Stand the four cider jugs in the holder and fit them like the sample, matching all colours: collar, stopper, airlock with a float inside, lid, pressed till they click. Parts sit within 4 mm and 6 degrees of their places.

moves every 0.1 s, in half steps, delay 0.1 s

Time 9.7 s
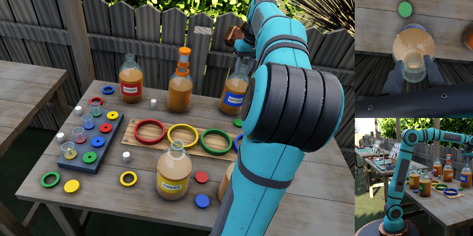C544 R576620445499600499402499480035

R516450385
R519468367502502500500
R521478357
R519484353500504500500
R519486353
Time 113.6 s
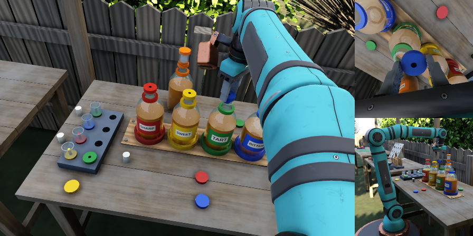C544 R554607388499600500431499428042

R653500506
R641504506500498498500
R623508507
R593512503500498498500
R563514502
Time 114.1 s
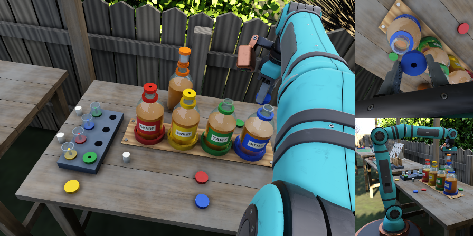C544 R580608389499600500432499427042

R535510500
hold
hold
hold
hold
hold
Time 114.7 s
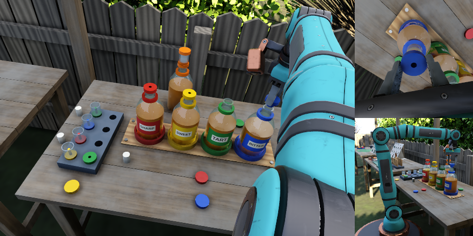C544 R584610390500600500432499427042

hold
R498498498
R496498497
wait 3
R498506498
R498514500
R498518500
R498516498
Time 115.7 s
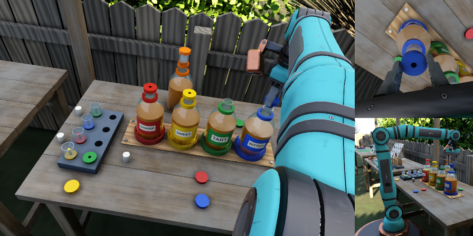C544 R584611390500600500432500427042

R500512498
R500510498
R500510498
R498510498
hold
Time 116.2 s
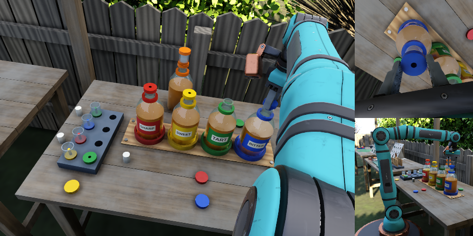C544 R584614390500600500432499427042

R498502498
hold
hold
R500508498
R500520498
R500526498
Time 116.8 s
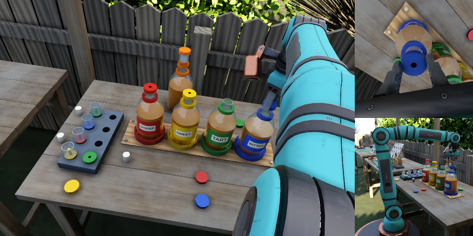C544 R584615390500600500432500427042

R500524500
R498522500
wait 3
R498508500
R498496498
R498494498
hold
hold
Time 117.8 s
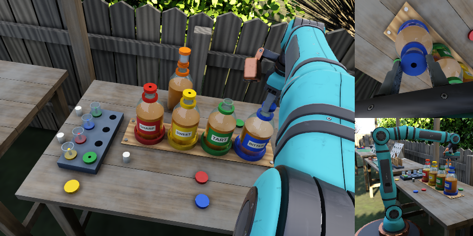C544 R584616390500600500432500426042

hold
R498494498500500500514
hold
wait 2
R498496498
R496486497
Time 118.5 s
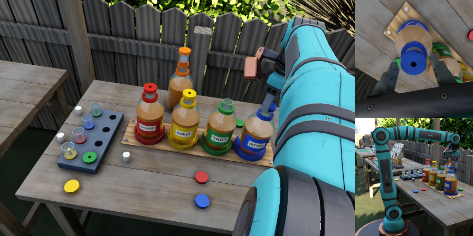C544 R584616390500600500432500426056

R489476496
R467466492
R441462487
R408470483500498500500
R380482477
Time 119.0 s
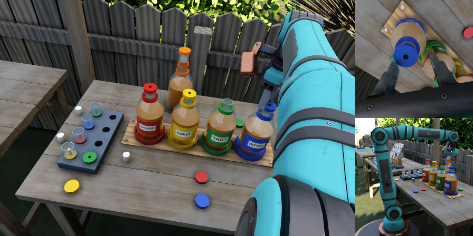C544 R576611388500600500432500426056

R360500474500496500500
R351512472
R347522471
R347526471502498502500
R349534470
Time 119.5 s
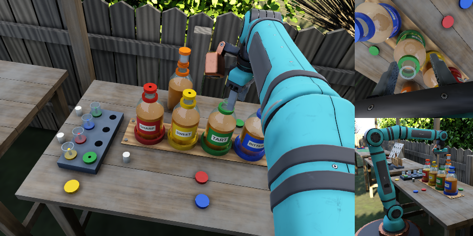C544 R548613384501600500434500425056

R351542470502496502500
R353548470
R353554472500496502500
R353556472
R355558473
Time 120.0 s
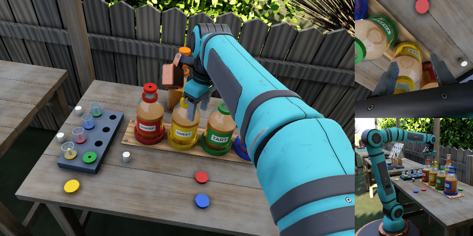C544 R520622379501600500435501424056

R355558473500498502500
R355558473
R355558473500496502500
R355558473
R355558471
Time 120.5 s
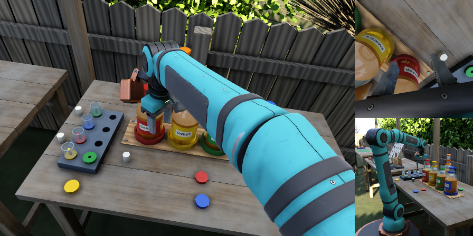C544 R492633374501600500437501423056

R353558470
R353558472500498502500
R355558473
R355558473500496502500
R357560473
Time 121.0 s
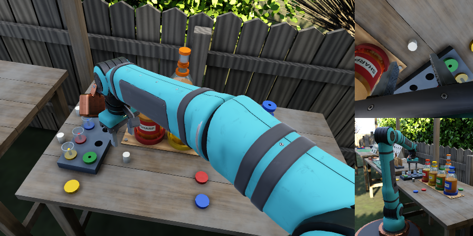C544 R463645369501600500438501422056

R368558475
R384558478
R414550482500498502500
R443540487
R471524492
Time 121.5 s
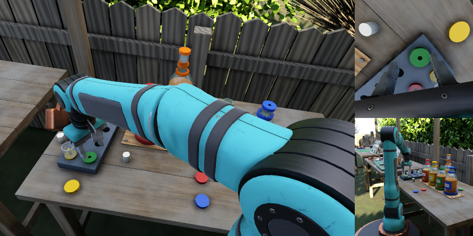C544 R442655365501600500439500421056

hold
hold
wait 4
R504498501
hold
hold
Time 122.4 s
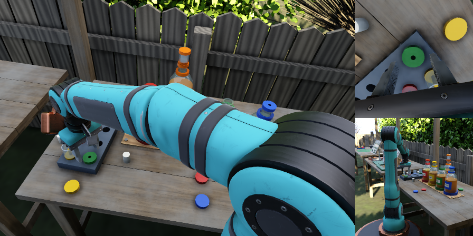C544 R441657365500600500439500421056

hold
hold
R502518498
R502536498
R502542498
R502534498
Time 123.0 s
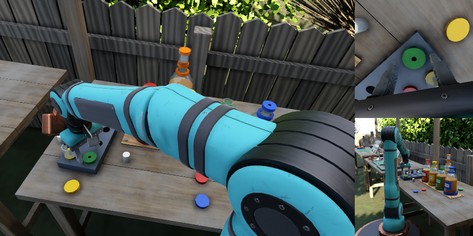C544 R441661365500600500439500421056

R502520498
hold
hold
R502498498502500502474
hold
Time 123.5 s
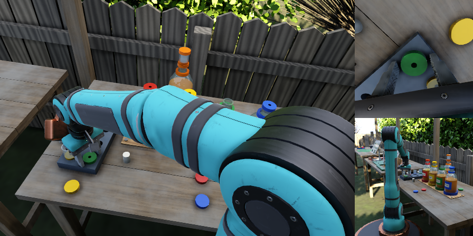C544 R441664365500600500439500421056

hold
R500498498500500500500
hold
hold
hold
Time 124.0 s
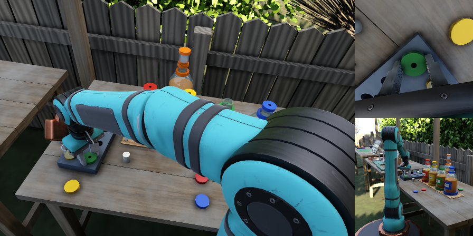C544 R441664365500600500439500421041

R502484498
R502468500
R506438501
R514416503
R533400506
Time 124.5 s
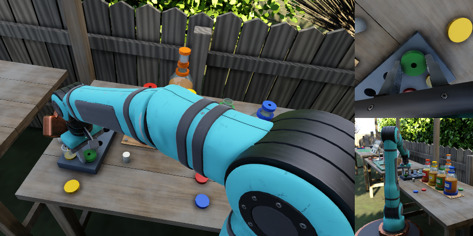C544 R441657365500600500439500421041

R555396512
R584404520
R605414526
R620424531
R628428532
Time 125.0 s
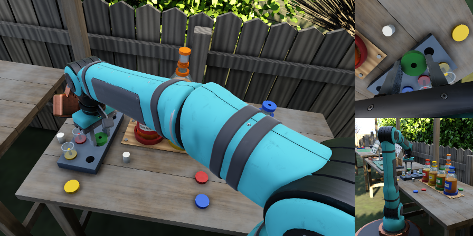C544 R456639369499600500439499421041

R632432533
R632432533
R634432533
R634432533
R634432533
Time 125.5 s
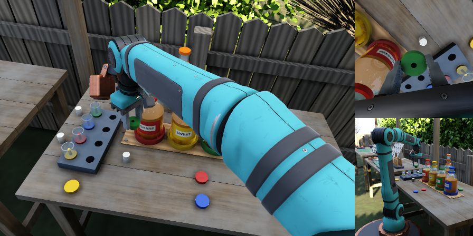C544 R482626376499600500439499421041

R632434533
R632434533
R634434533
R636438534
R638444534
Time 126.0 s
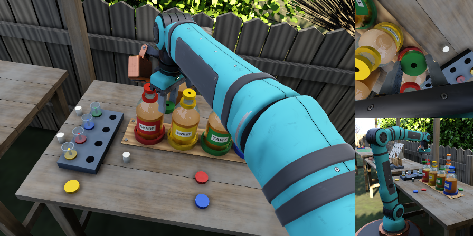C544 R507614383499600500439499421041

R640456536
R642468537
R644480537
R644490537
R634498533
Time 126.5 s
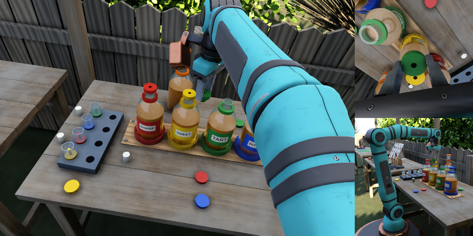C544 R534607390499600500439499421041

R617506528
R588512521
R558514515
R533510508
hold
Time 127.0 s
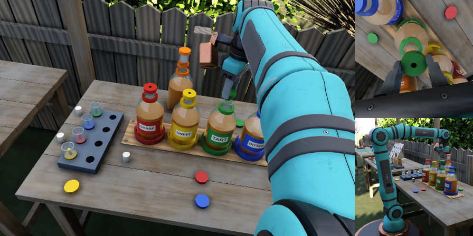C544 R551609394499600500439499421041

hold
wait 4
R498498498
R496498497
hold
hold
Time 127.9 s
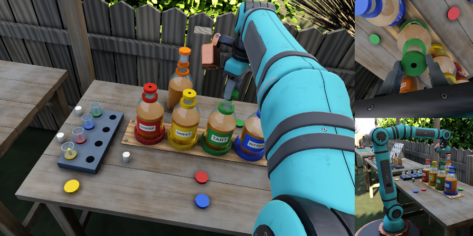C544 R552610394500600500439500421041

hold
hold
R500506498
R500514498
R500518498
R498516498
